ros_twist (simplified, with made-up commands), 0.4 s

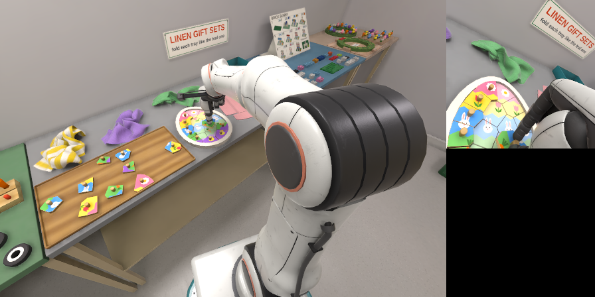R 642 -9 85, 5 -2 -100, 99 -10 6, 0, tips 21 51 176, 23 79 178, 10 64 89, -14 61 80, -31 59 72. Base. Camera 17 131 583, 64 -21 -74, -31 -95 0

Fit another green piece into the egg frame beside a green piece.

twist: {linear: {x: 0.038, y: -0.045, z: 0.000}, angular: {x: 0.00, y: 0.00, z: 0.60}}
gripper: {position: 0.001}
thumb: {thumb_x: 0.000, thumb_y: 0.000, thumb_z: 0.000}
index: {index_x: 0.000, index_y: 0.000, index_z: 0.000}
middle: {middle_x: 0.000, middle_y: 0.000, middle_z: 0.000}
ring: {ring_x: 0.000, ring_y: 0.000, ring_z: 0.000}
little: {little_x: 0.000, little_y: 0.000, little_z: 0.000}
cmd_vel: {linear: {x: 0.000, y: 0.000}, angular: {z: 0.000}}
